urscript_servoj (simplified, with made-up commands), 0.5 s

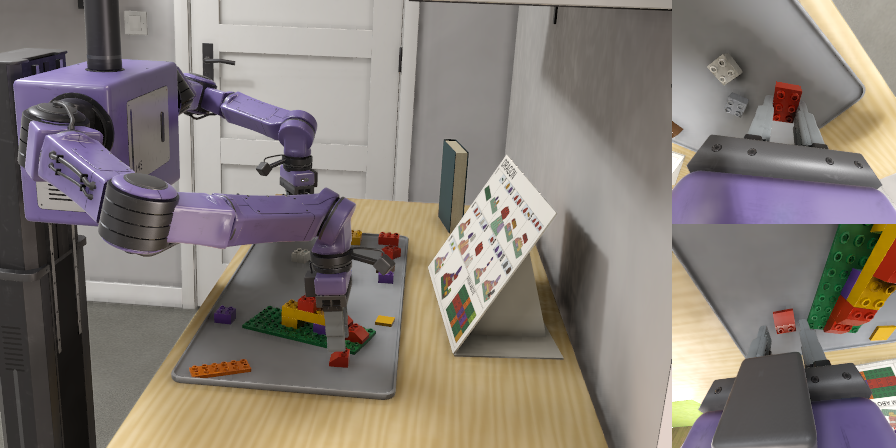R joints 79 48 86 101 -77 -91 -100, 516 -187 54, 10 1 -99, -5 100 0, 42. L joints 125 104 40 134 42 102 -144, 331 370 71, -1 0 -100, -55 84 1, 31. Torso joints 704. Base. Camera 688 -1427 655, -14 94 -31, 99 15 3
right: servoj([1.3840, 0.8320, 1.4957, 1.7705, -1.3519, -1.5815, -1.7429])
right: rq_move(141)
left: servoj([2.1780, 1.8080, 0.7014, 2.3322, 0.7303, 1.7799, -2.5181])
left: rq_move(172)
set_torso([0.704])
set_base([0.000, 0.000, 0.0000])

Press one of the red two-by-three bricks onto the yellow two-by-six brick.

left: servoj([2.1781, 1.1868, 0.7626, 2.3699, 1.1274, 1.4987, -2.1572])
left: rq_move(254)
set_base([0.000, 0.000, 0.0003])
